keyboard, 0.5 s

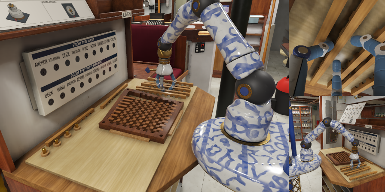R 99 451 1037, 0 100 1, 39 -1 92, 42, tips 0 -15 147, 31 18 146, -31 18 146. Base. Camera 487, -1 43 90, 100 2 0

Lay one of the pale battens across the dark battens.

> a1 f2 w1 x6 thumb 0 7 -1 index -1 -1 0 middle 2 -1 0
